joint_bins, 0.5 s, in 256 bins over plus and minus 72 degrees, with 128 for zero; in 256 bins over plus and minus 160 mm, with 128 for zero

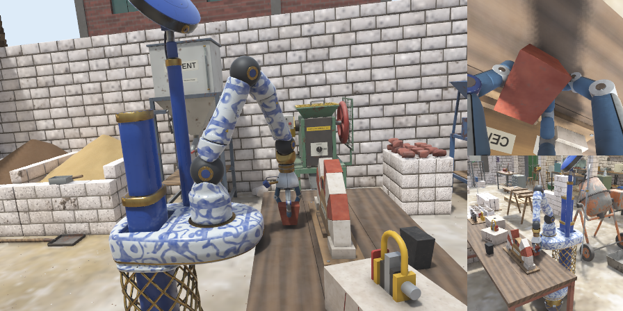R joints -7 21 32 135 -23 30 -33, 318 185 68, 0 -1 -100, -1 100 -1, 40, tips 0 -47 147, 13 13 142, -14 13 142. Torso joints 481. Base. Camera 310 -1025 524, -15 97 -19, 99 14 -8

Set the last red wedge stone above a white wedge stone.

132 104 133 122 148 149 139 45 128 128 128 128 128 128 128 128 128 128 128 128 128
